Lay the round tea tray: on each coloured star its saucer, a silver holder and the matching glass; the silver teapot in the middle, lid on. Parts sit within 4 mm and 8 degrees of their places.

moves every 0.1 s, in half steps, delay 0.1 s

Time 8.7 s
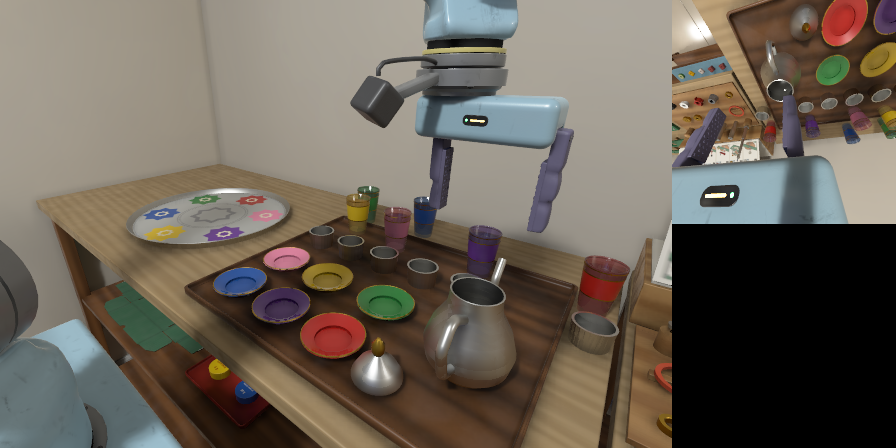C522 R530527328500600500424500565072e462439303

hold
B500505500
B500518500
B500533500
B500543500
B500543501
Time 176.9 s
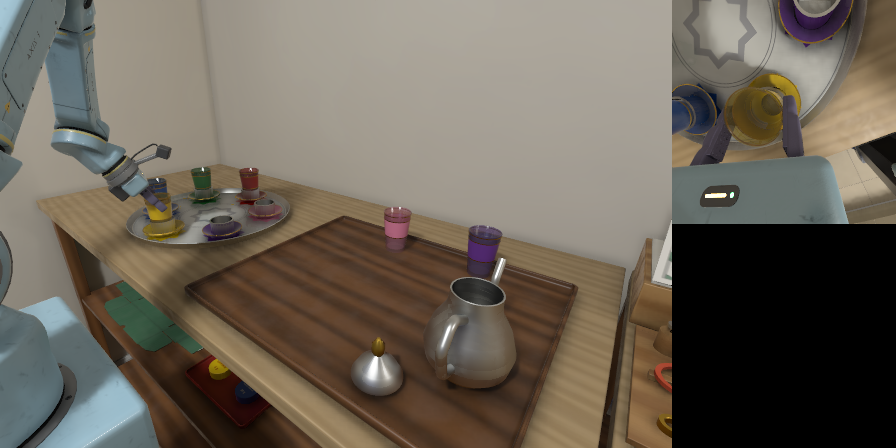C522 R408567437548583530553500415057e416461383

hold
hold
hold
R505486496
R506472492
R505454493
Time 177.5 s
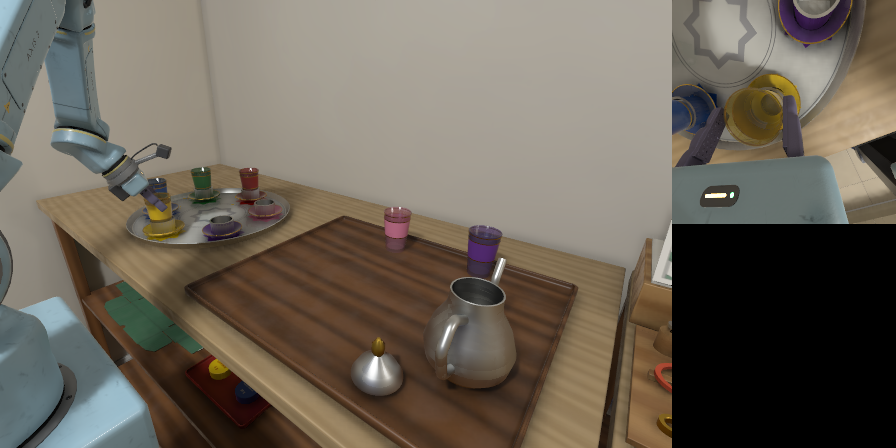C522 R409566437548583530553500415068e416460382

R506442498
R529448494500502500500
R556462489502506499500
R587474485500508497500
R602482482500510497500
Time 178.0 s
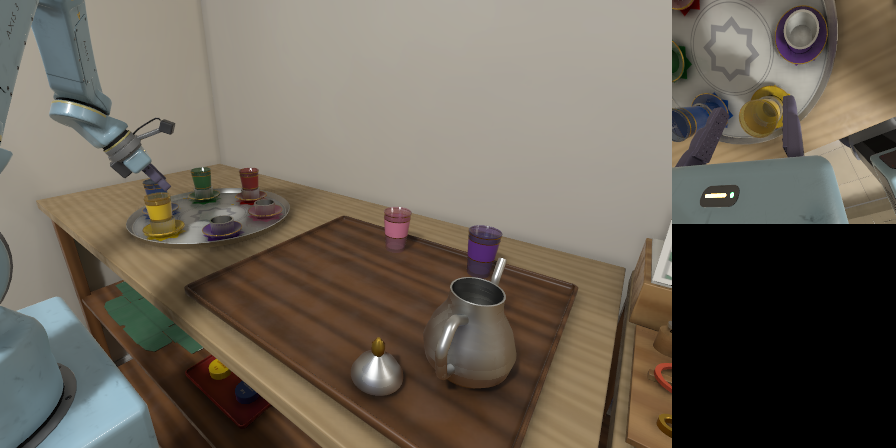C522 R416554435549582530551501414068e420452372

R608488480502510499500
R611492480502510499500
R611494477500510497500
R611496480500510497500
R610496481502508499500e543498480
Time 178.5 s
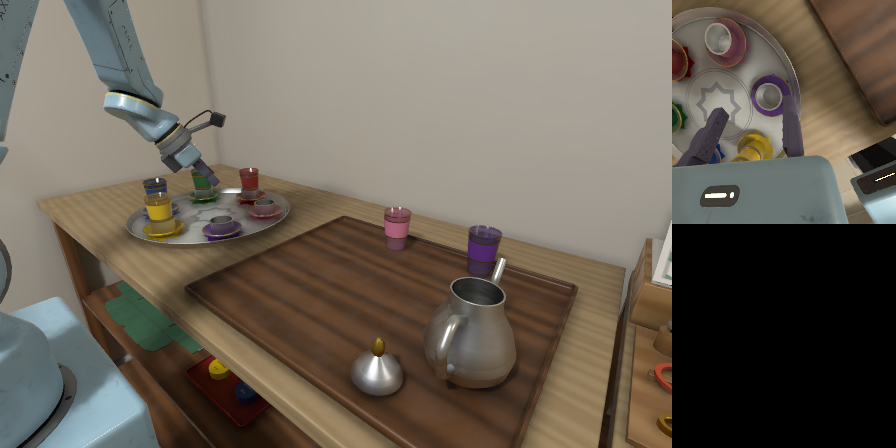C522 R445550429553581525543500410068e429448363

R608498480502508499500e543500483
R611498477500510497500e539502488
R610500479502510496500e538506489
R611500480502510496500
R611500480500510497500
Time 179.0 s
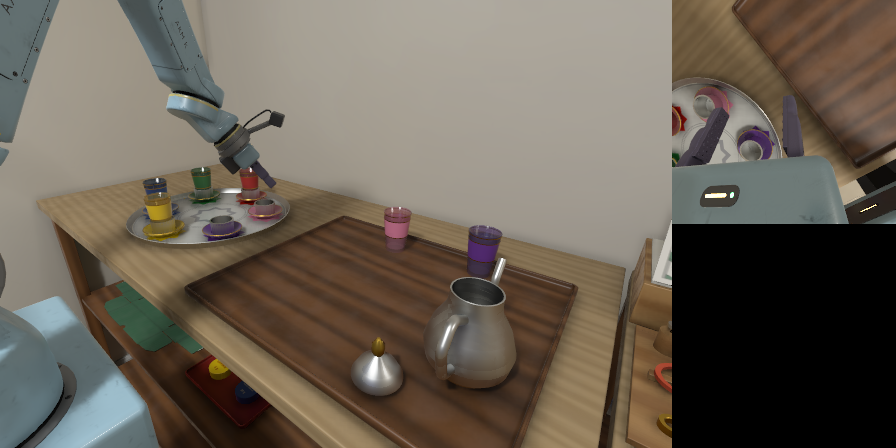C522 R476550424557580521535500406068e440449359

R608502480500510497500
R608504480500510497500
R608504480502508499500
R608506480502508499500
R610508479500510497500
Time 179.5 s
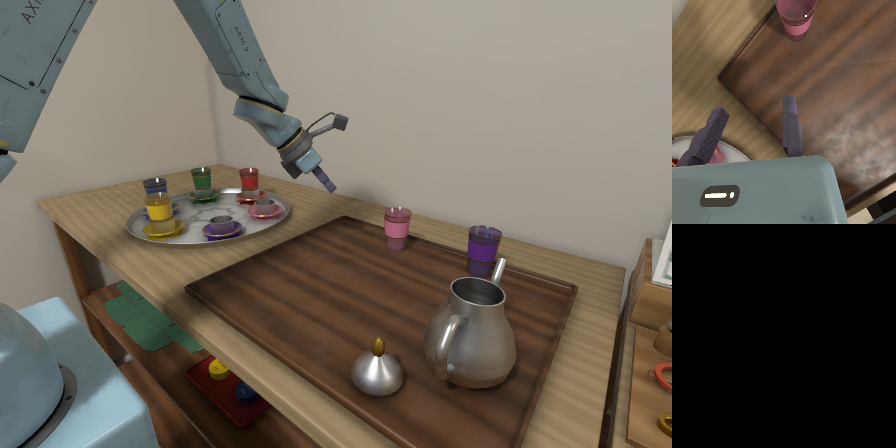C522 R506551419560578516526500404068e452453358

R608510480500510497500
R604516481502510496500
R594520481502508496500
R563522489
R535520495500502500500
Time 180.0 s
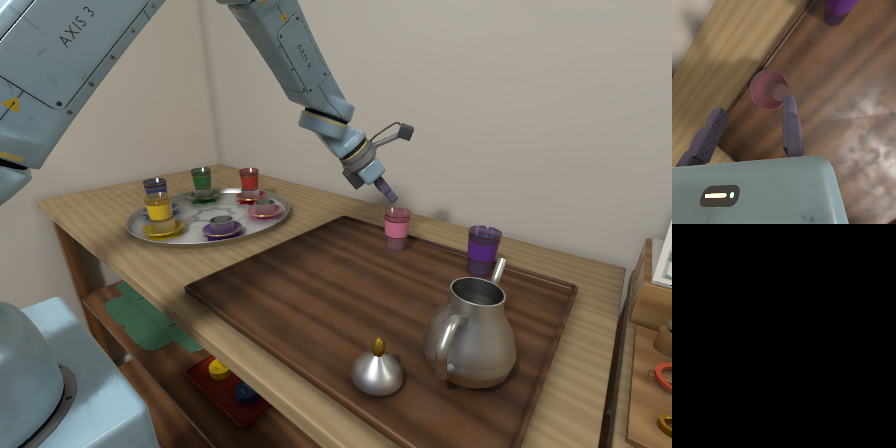C522 R535554413563577511517500401068e466461359

R512514498
hold
hold
hold
hold
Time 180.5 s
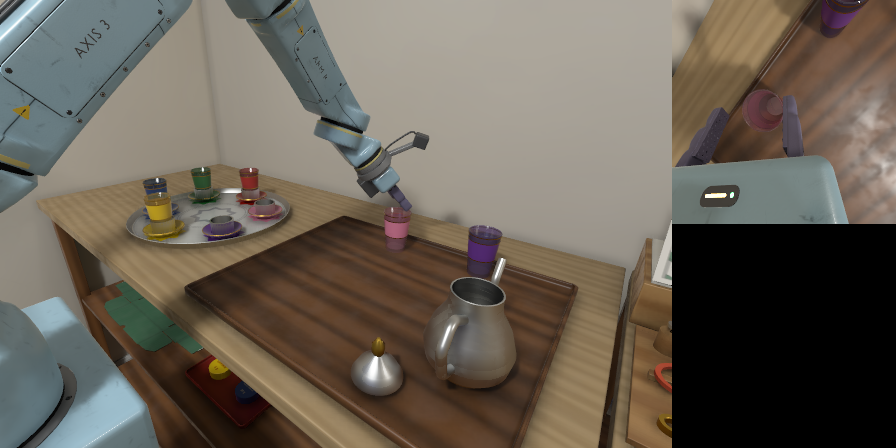C522 R540557412563577510516500401068e469464360

R501508502
R500520503e509510505
R499536506
R498546504
R499540506
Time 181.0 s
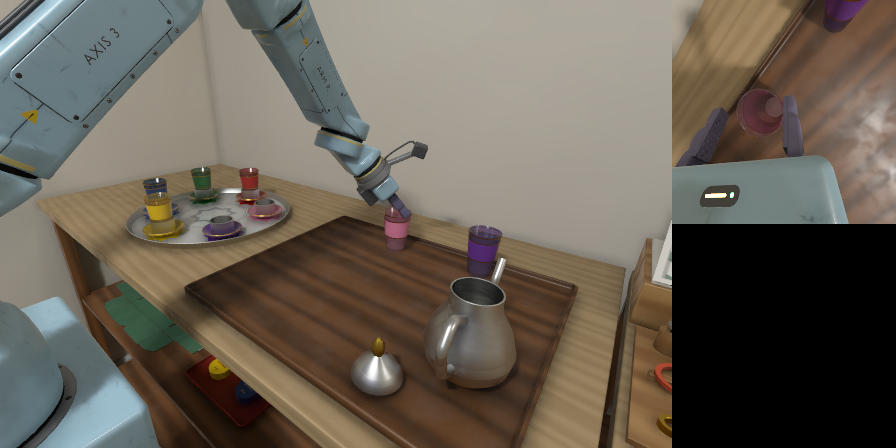C522 R540563413563577510516500401068e471466361

R500526503
R498512501
R498506501
hold
R500500500500500500460
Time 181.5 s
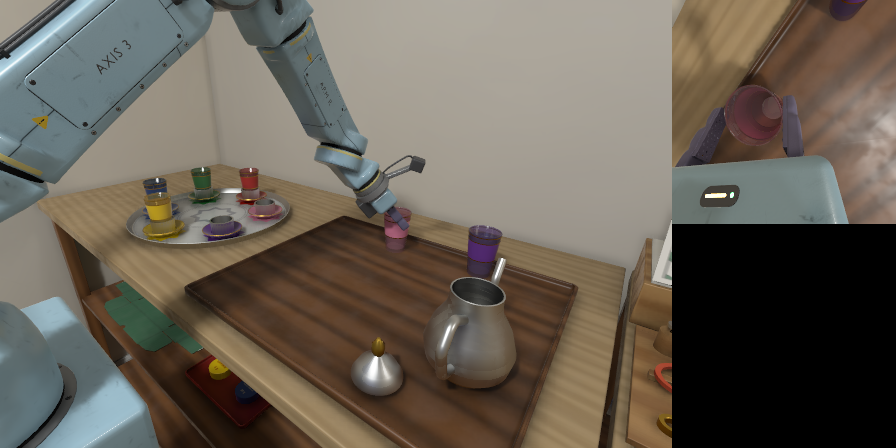C522 R540568414563577510516500401068e472470364

R500500500500500500460
R500500500500500500460
R500500500500500500460
R500500500500500500490
R500500500500500500490
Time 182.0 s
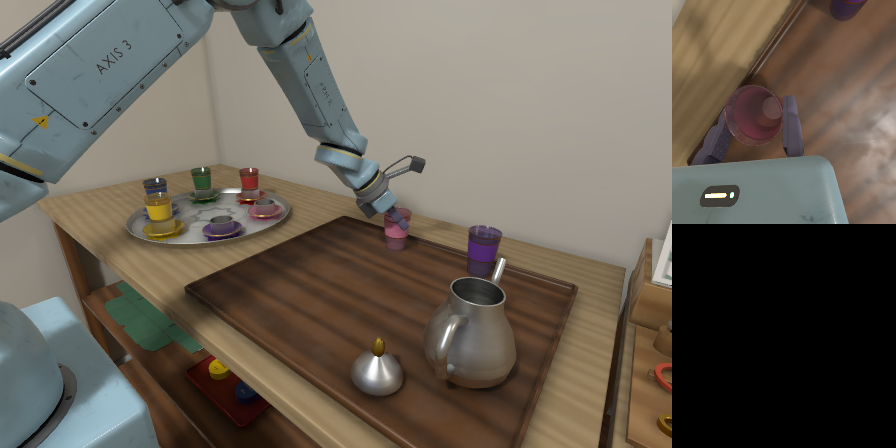C522 R540568414563577511516500401054e473470364

R500500500500500500490
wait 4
R500486500
R498472501
R491458505
R480452514500498500500
R458458530500496500500
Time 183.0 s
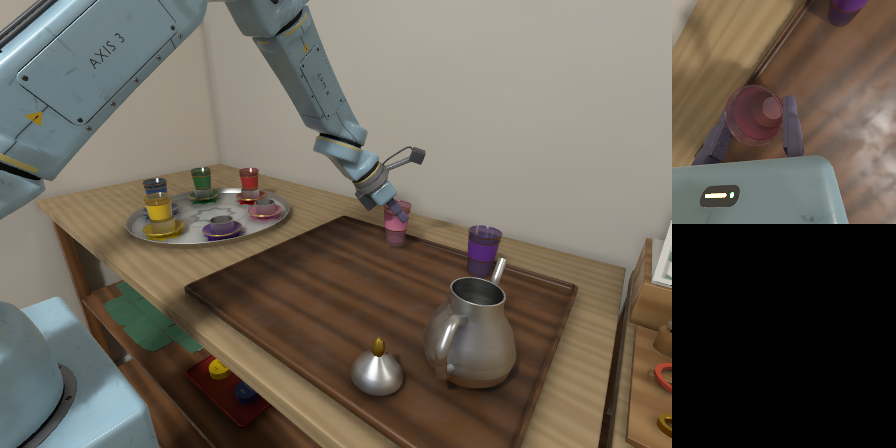C522 R539563414563577511516500401053e471467363

R434466545500492500500
R418476555500490500500
R417482556500492500500
R418486558500492500500
R415490558500490500500e467494520
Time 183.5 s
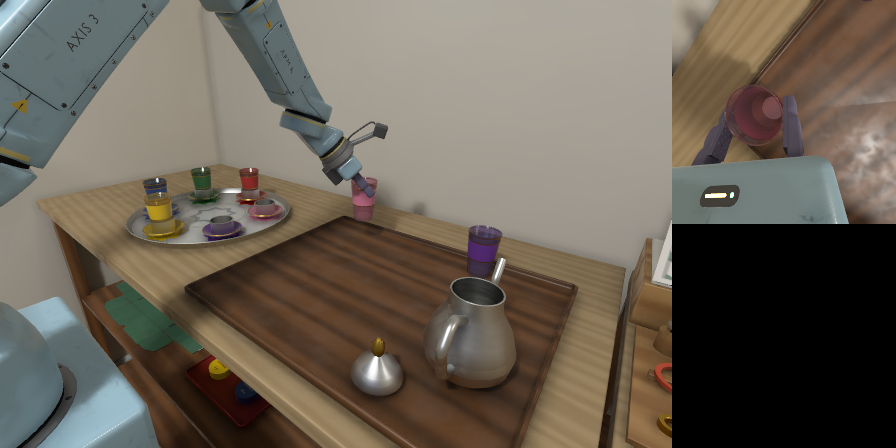C522 R521554426563577515523500403053e460461365

R413492558500490500500e470498520
R414492559500490500500
R414494559500490500500
R412496560500490500500
R414498559500490500500
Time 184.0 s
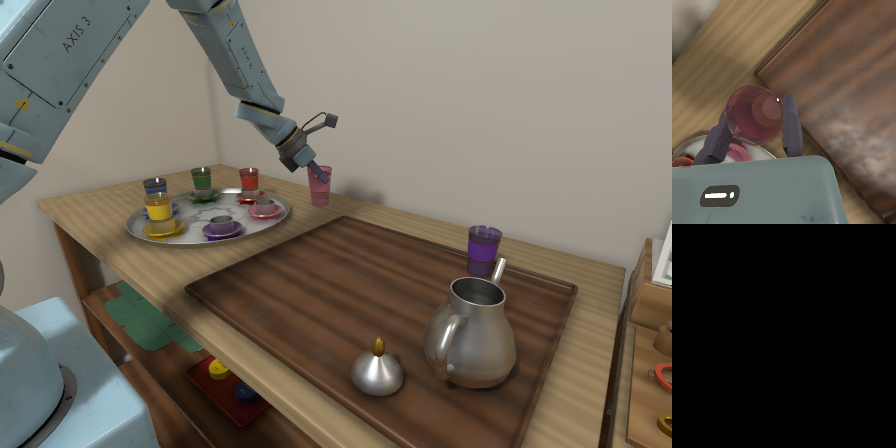C522 R497552442561577521532500405053e451460371

R414498559500490500500
R414502559500490500500
R415506558500490500500
R421512553502492499500
R431520545502492499500
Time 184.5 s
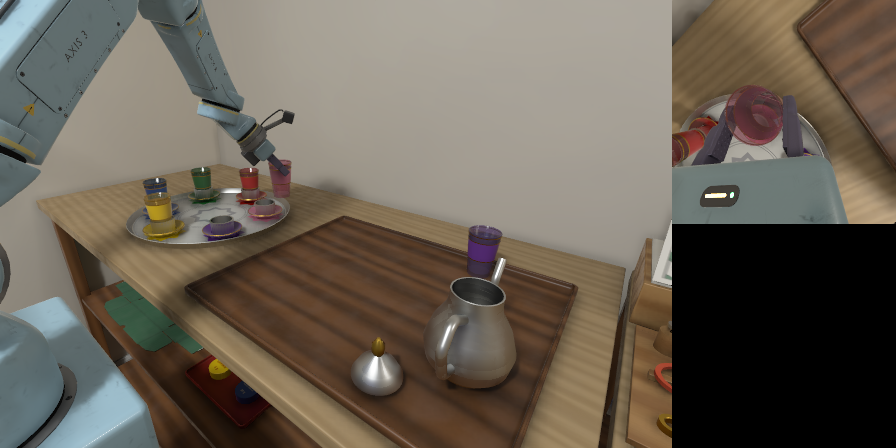C522 R471553460559577527542500409053e439465382

R455524530
R480524514e501518517
R495516504501498502500e509510508
hold
hold
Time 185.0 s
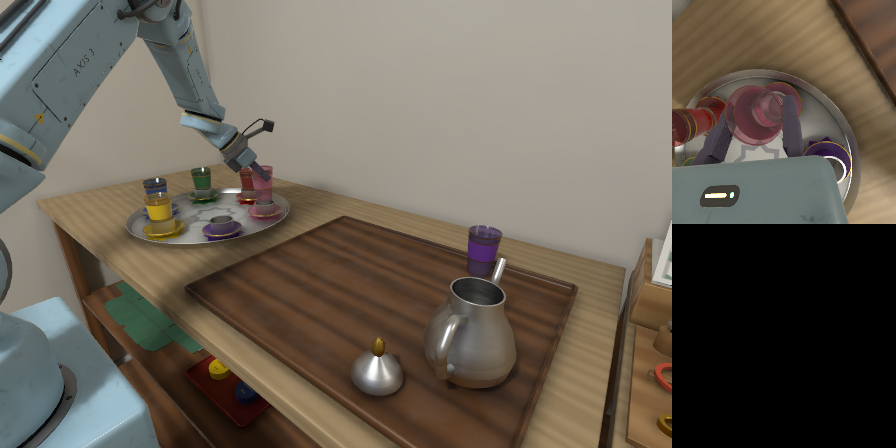C522 R463558465558576529544500410053e438469386

hold
hold
R500504500
R500512497
R500528497
R500538500
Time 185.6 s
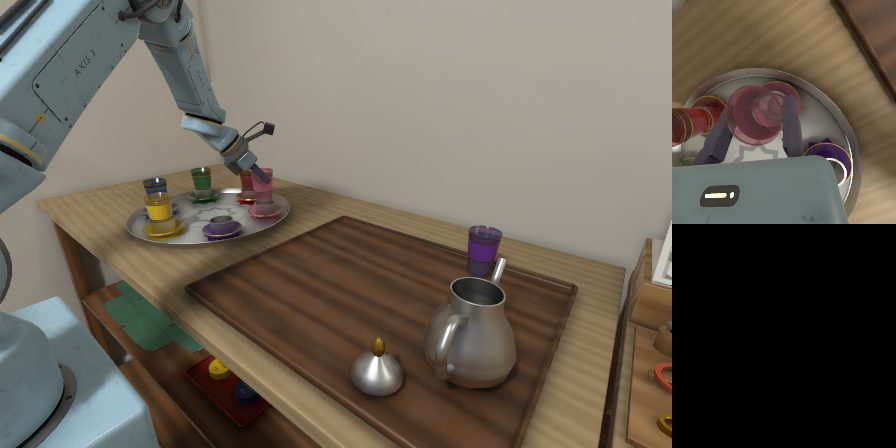C522 R463561465558576529545501411053e438470388

R500536500
R499524498
hold
R498504501
R500500500
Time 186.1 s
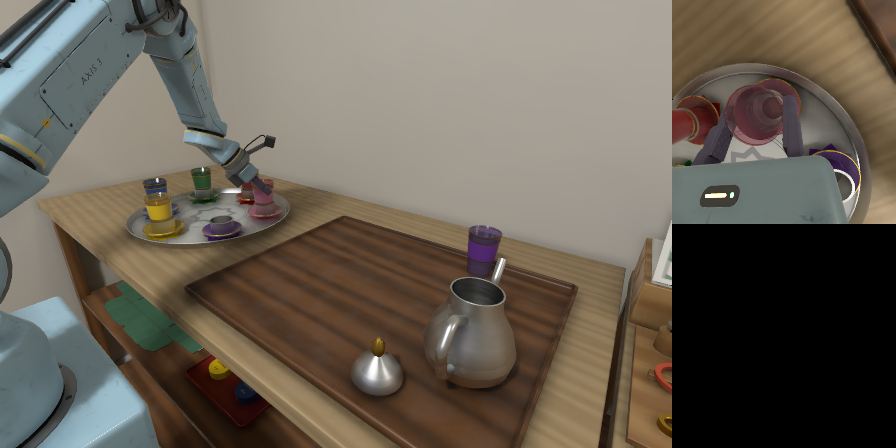C522 R463567465558576529545500411053e438473390

hold
R500498500500500500514
R500500500
hold
hold
hold
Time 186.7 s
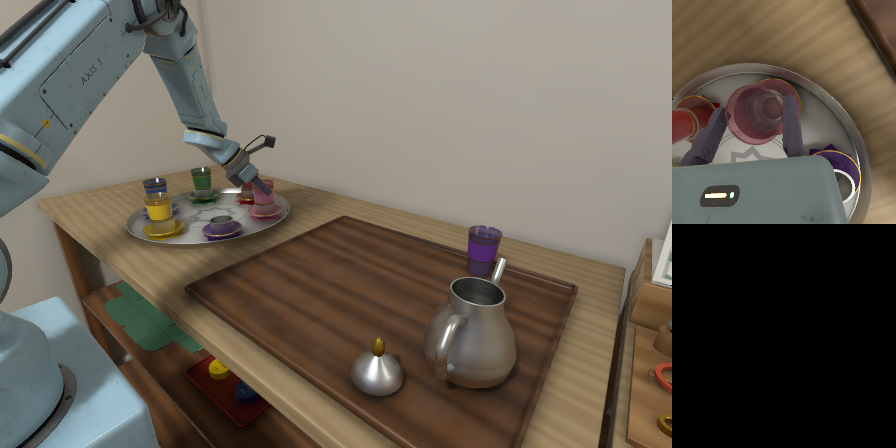C522 R463567465558576529545500411068e438473390

hold
R502488496
R504474492
R504458492
R505446496
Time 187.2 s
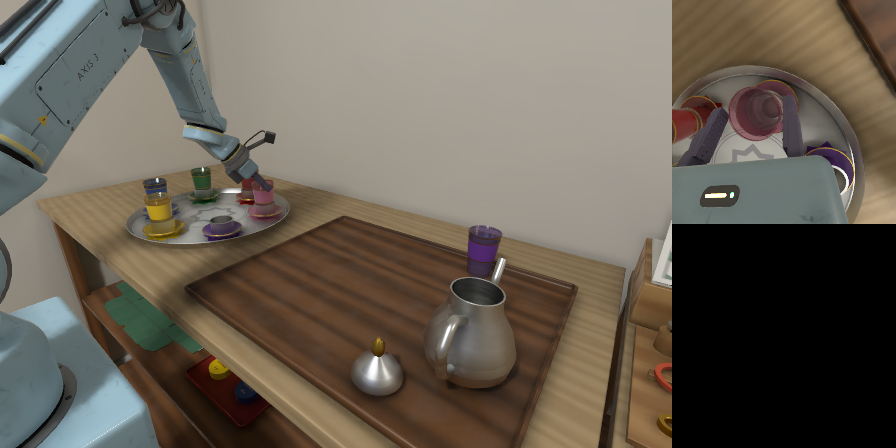C522 R463563464558576529545500411068e438471388

R518448487500504500500
R538460474500506500500
R562474459500508500500
R579480445500510500500
R585486439498512501500
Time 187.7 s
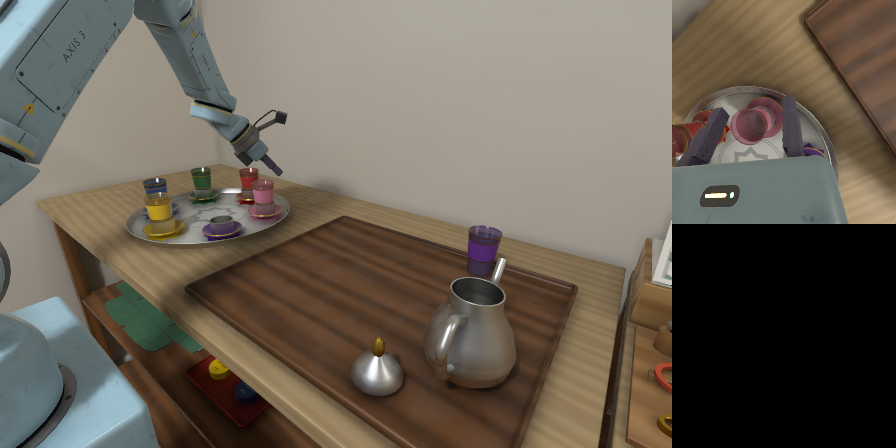C522 R474552457559576526540500409068e440463380

R586492438498512501500e537484464
R586494441500512500500e537488464
R585496439500512500500
R585496439500510500500
R585498439500510500500
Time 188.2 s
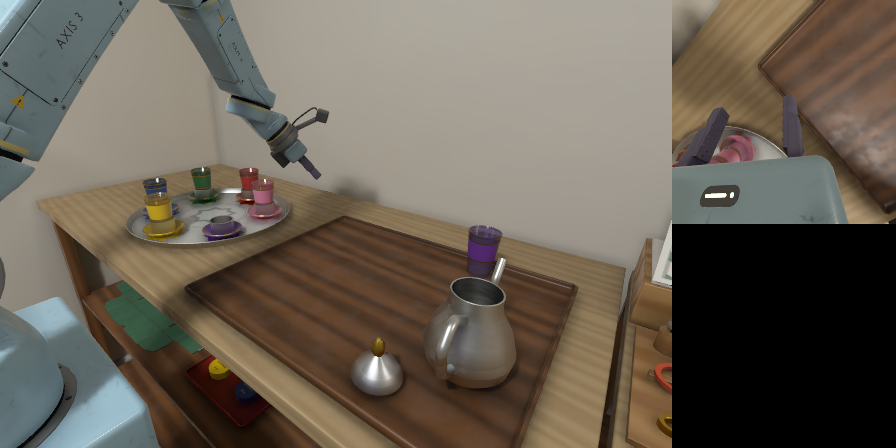C522 R500550438561577519529500404068e451458368

R586500438500512500500
R585500439500512500500
R588500440499512498500
R588500440499512498500
R585502439500510500500
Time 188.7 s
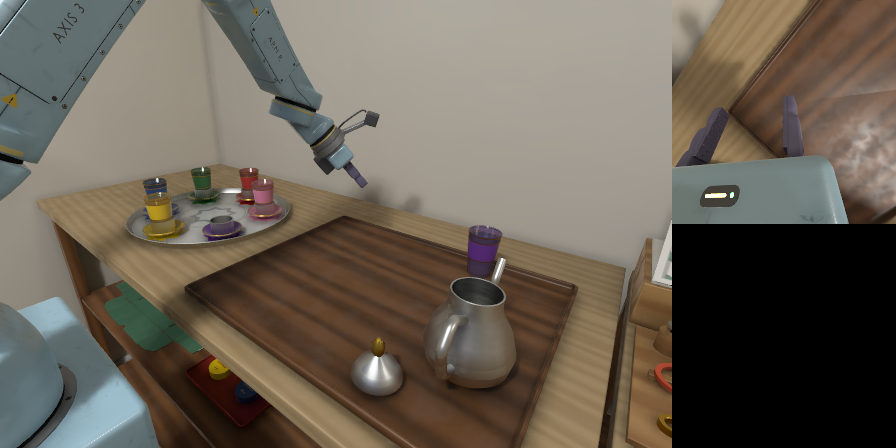C522 R522550423563576512519500402068e458458363

R585502439500510500500
R585502439500512500500e544512471
R585504439500512500500
R586504438502510499500
R583506441500510500500
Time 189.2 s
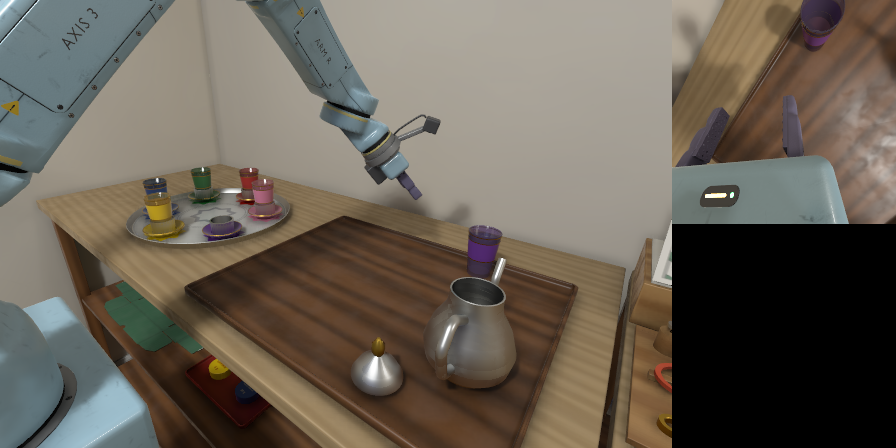C522 R545550406564577506509500400068e469461355

R583508441500512500500
R583512441500512500500
R579518445500510500500
R571522451500508500500
R548522467500506500500
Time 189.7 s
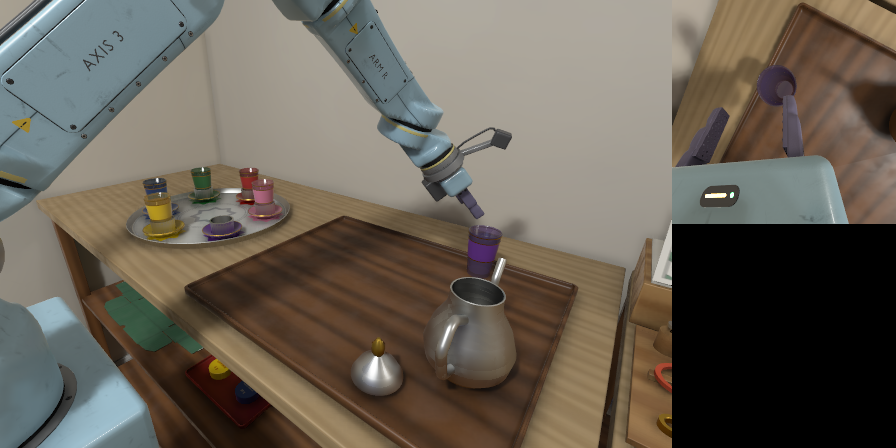C522 R568554390564577499498500400068e481468349

R524520482
R509512492
hold
hold
hold
hold
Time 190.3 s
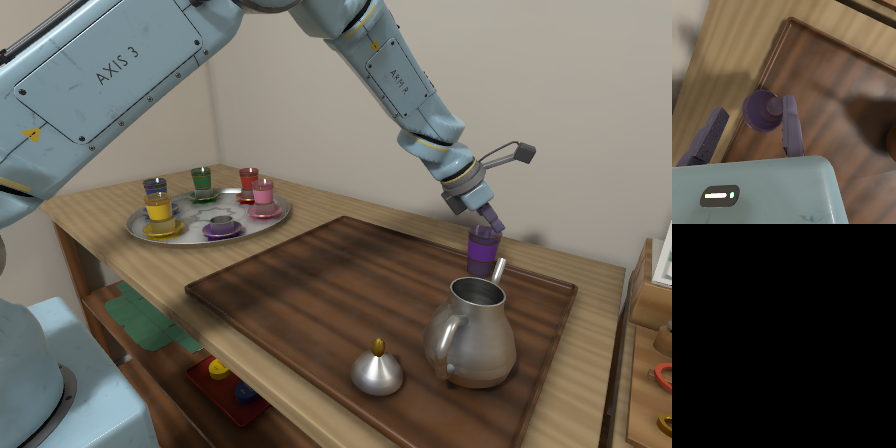C522 R573558387564577498496500400068e486473348

R498508501
R500520503
R501538504
R501546504
R499540506
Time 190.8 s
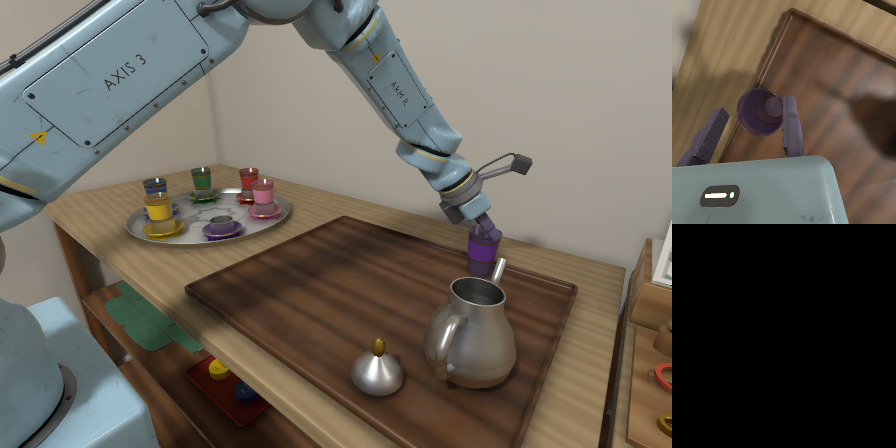C522 R573563387564577498496500400068e487475350

R499526506
R500512500
R500506500
hold
R500500500500500500460
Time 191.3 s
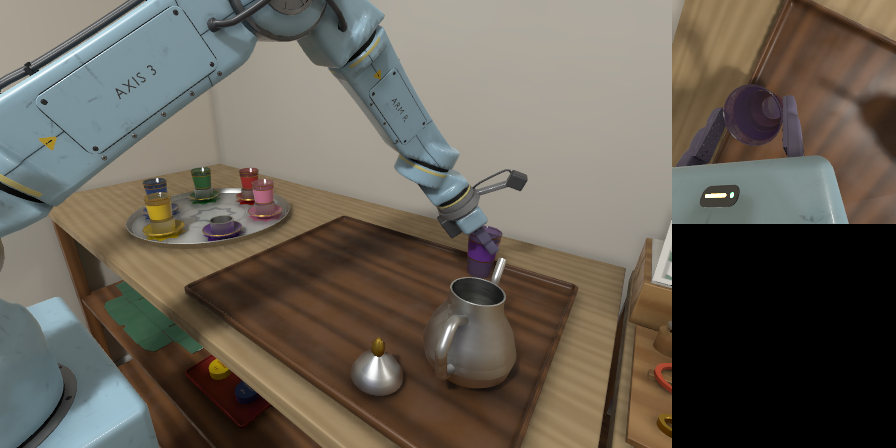C522 R573569388564577498496500400068e488478353

R500500500500500500460
R500498500500500500460
R500498500500500500460
R500500500500500500490e502500496
R500500500500500500490e502500496
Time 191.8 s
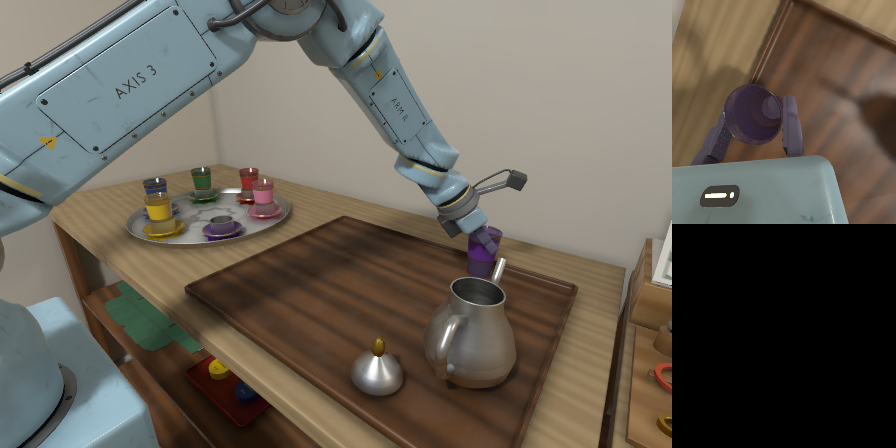C522 R573568388564577498496500400054e488478353

R500500500500500500490e502500499
hold
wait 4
R500484500
R498468501
R487456503
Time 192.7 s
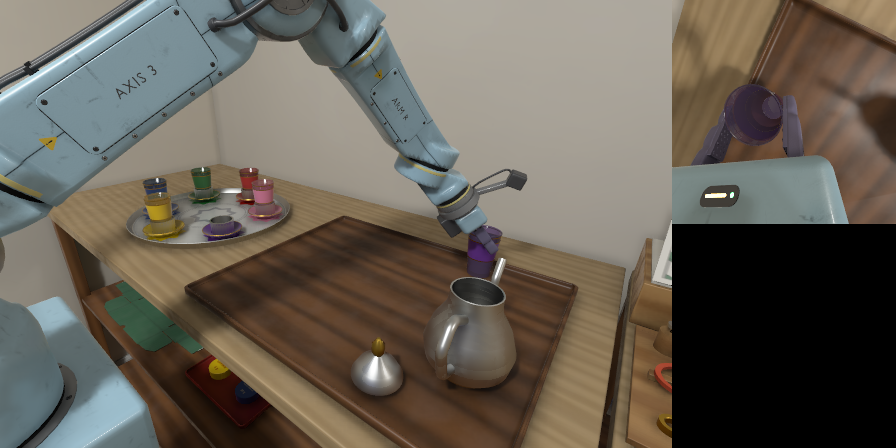C522 R573567388564577498497500400054e488478352

R471454512502498499500
R441460523500496500500
R415470532500494500500
R400480537500494500500
R395484536500494500500e440458516
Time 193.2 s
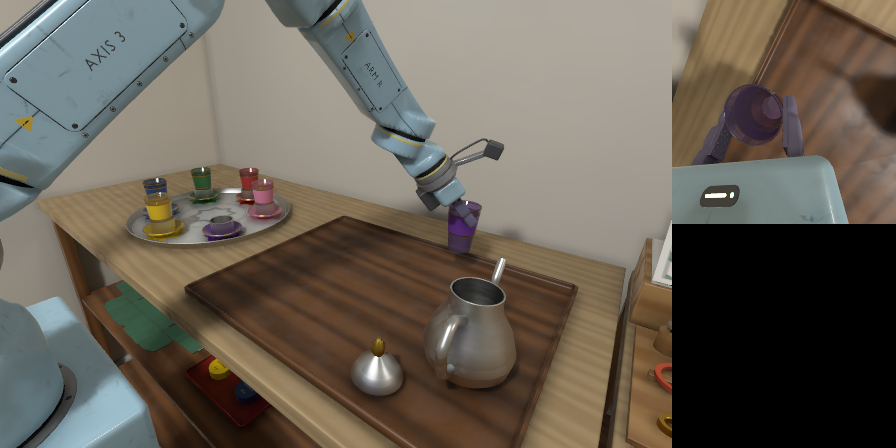C522 R558556394564576500500500400054e475465353

R396488538500494500500e442462512
R396490538500494500500e443468513
R394492539498494501500e445472515
R394492539498494501500e446474514
R396494538500494500500e449478511
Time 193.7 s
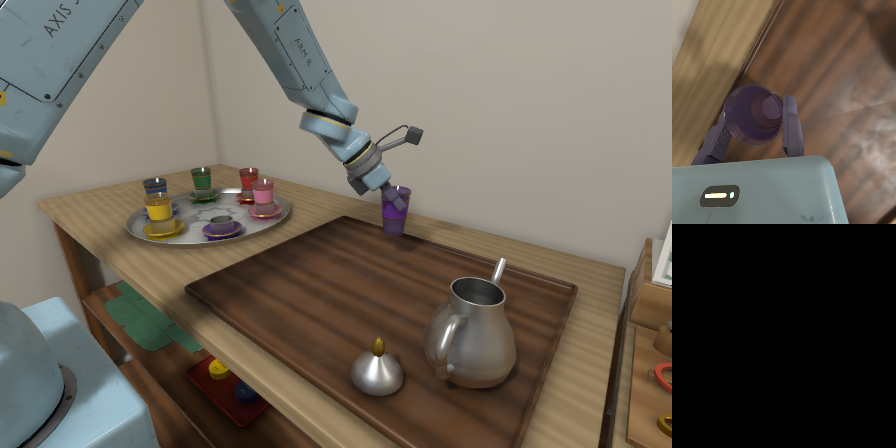C522 R532553403564576504506500400054e462457356

R394496539500494500500
R396496538500492500500
R396496538500492500500
R394496539500494500500
R394496539500494500500
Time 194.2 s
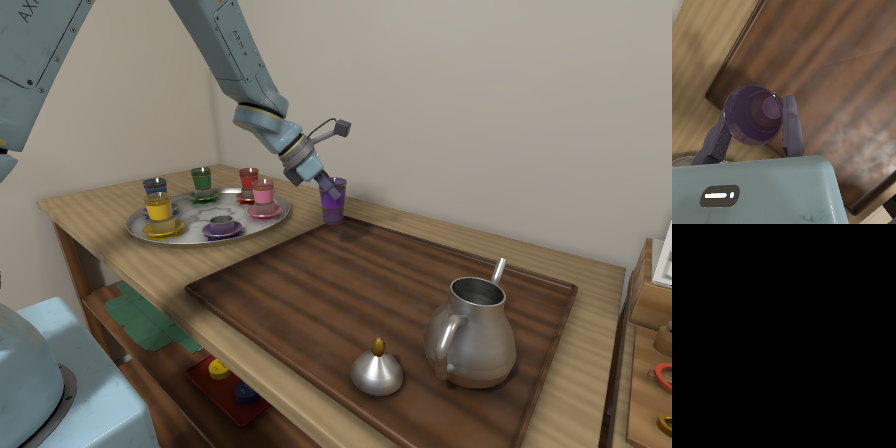C522 R503552413564576508512500401054e449452359

R394498539500494500500
R396500538500492500500
R397500539500492500500
R394500539500494500500
R394504539498494501500
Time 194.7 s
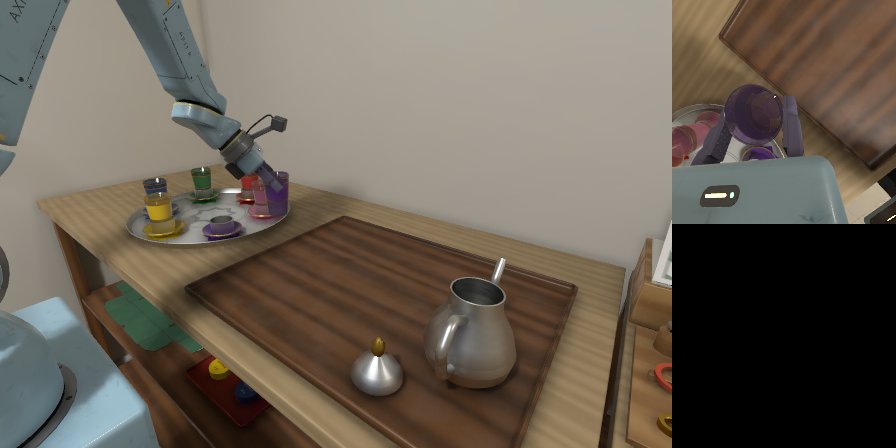C522 R474551424564576512519500402054e437451364

R396508538498492501500
R403514534500494500500
R410518533501494502500e473520536
R440524524e486520533
R471524512500498500500e494516524
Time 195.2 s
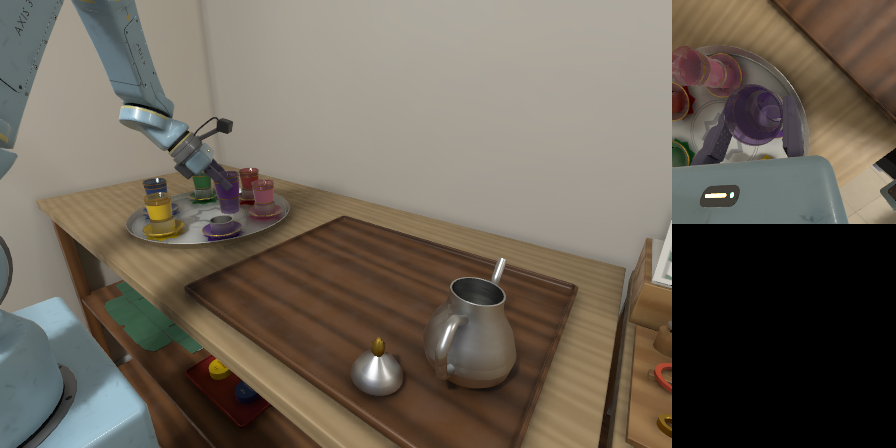C522 R446554433562576516525500403054e427454373

R490516503
hold
hold
hold
hold
R502508499
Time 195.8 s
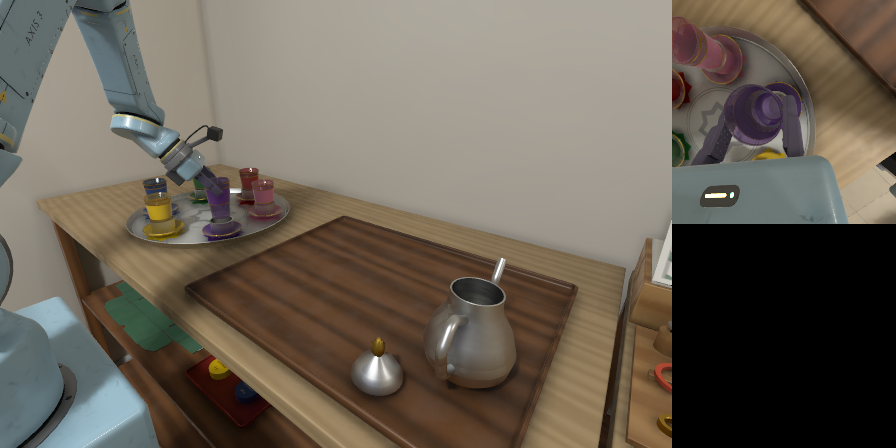C522 R442558435562577516526500403054e426456376

R503520497
R503534497
R502540499
R500534500
R500522500
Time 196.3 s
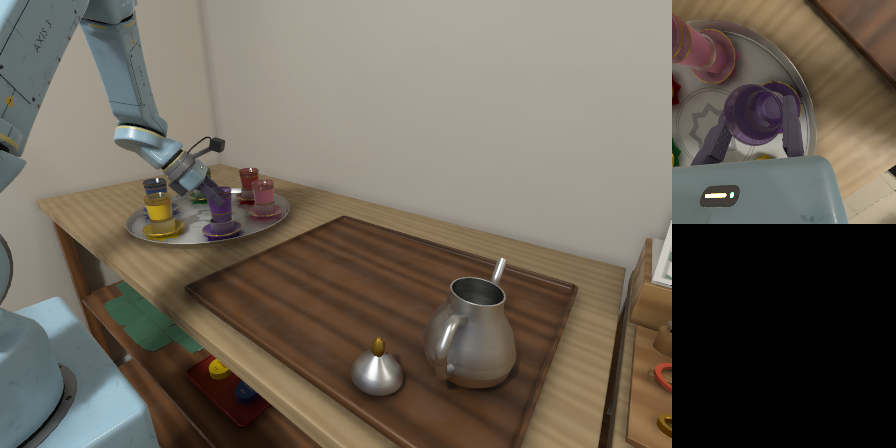C522 R443564434562577516526500403054e426460380

R499512498
hold
hold
hold
R500502500500500500514
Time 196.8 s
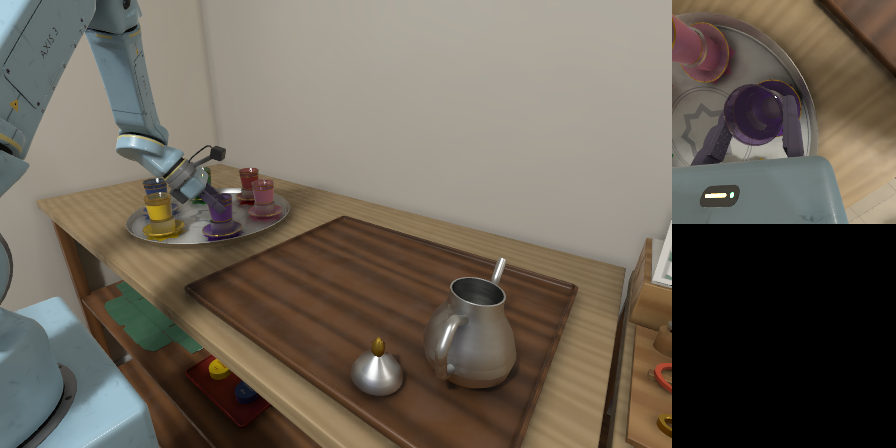C522 R443567434562576517526500403054e426461382

hold
hold
hold
hold
hold
R502486496
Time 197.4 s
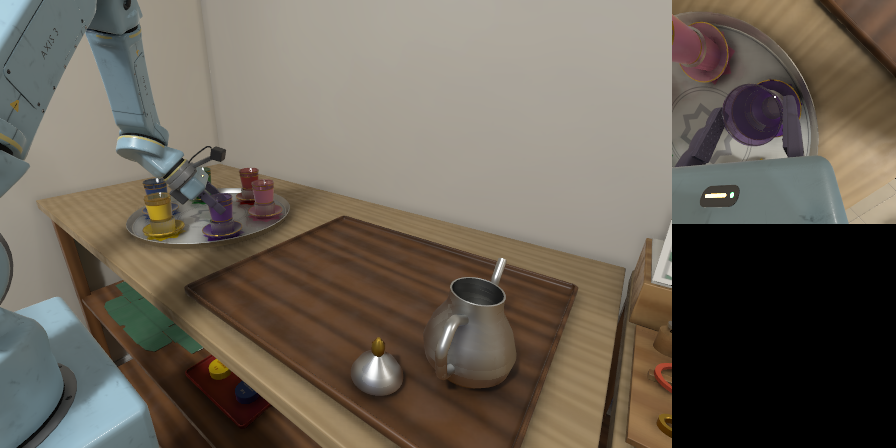C522 R443568434562576517526500403068e426462382

R502472490
R501454492
R503442495
R519444482498502501500
R539456465498506504460
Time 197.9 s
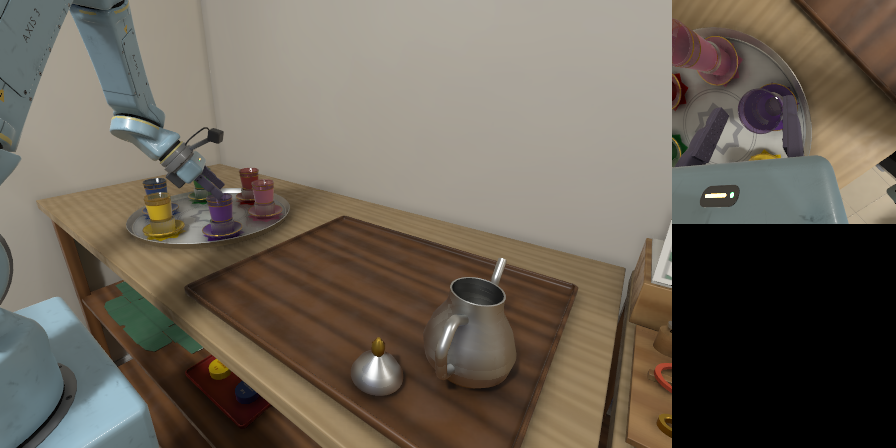C522 R444555431562577516525500403068e426454372

R557470447499510506460
R570478431498512507460
R576482423498514507461
R578486422499514508500
R576488423499514508500
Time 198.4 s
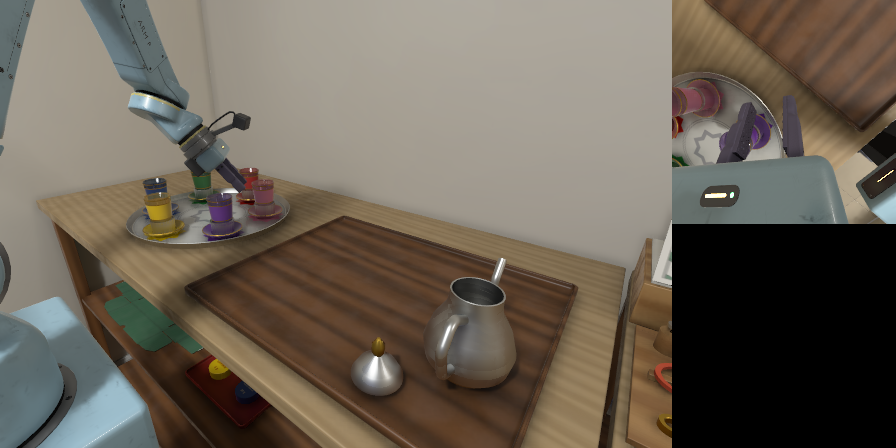C522 R461550415559580509515500401026e431447360

R579490423499514508500
R578492425499514508500
R578492425498514507500
R576492423498514507500
R576494423501514507500
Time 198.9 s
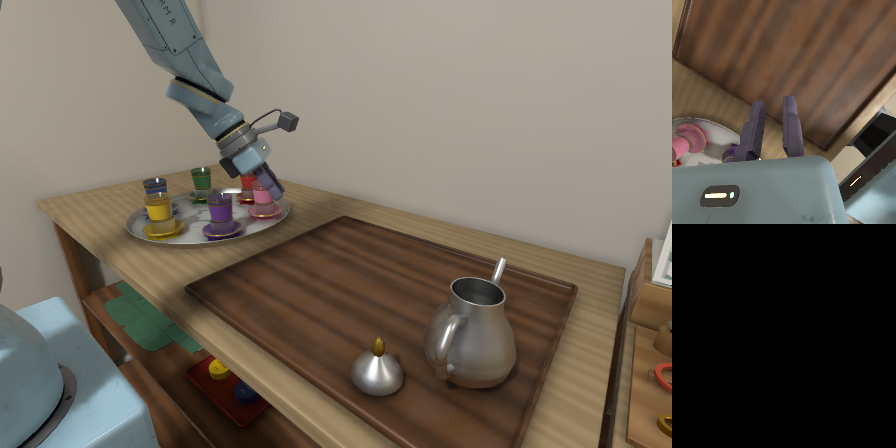C522 R485547392553585500501500400021e437441343

R578494425501512507500
R578494425501512507500
R576496426501514507500
R578496425501514507500
R576498426499514508500
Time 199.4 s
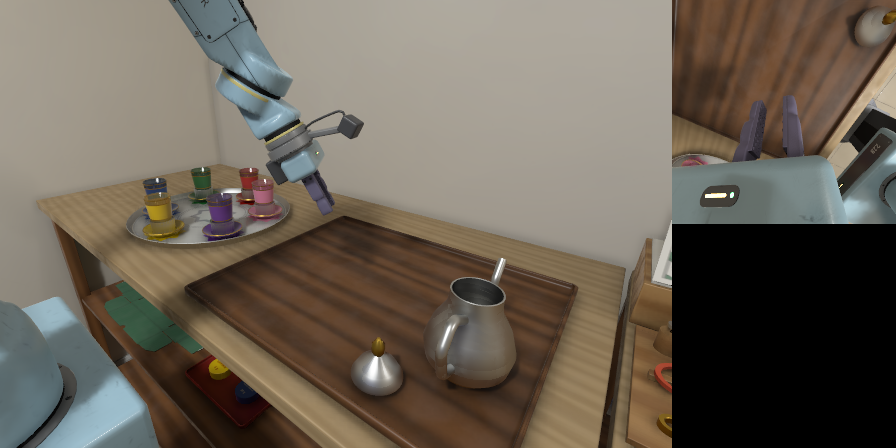C522 R504546373547588495489500401021e442441336

R578498425501514507500
R578498425501512507500
R576500423502512509500
R576502423502514509500
R576504426502514506500
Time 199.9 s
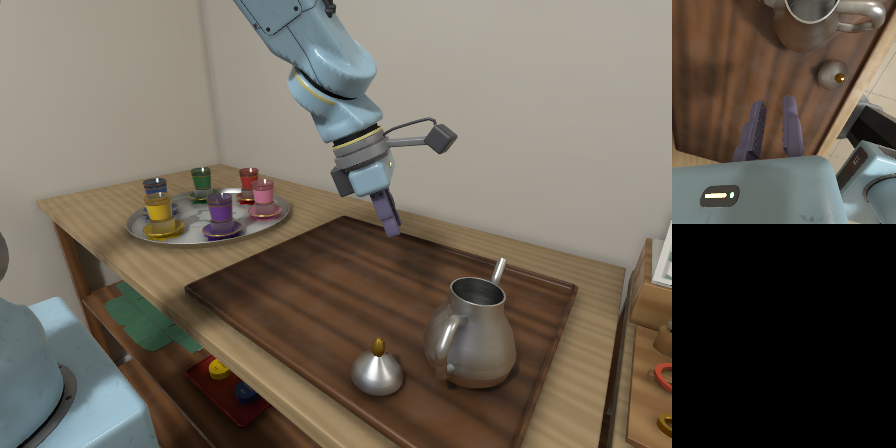C522 R526545352538592491477500403021e452443328

R573510431502512506500
R565516438502512506500
R545520457501508504500
R525520477
R508512491500502500500
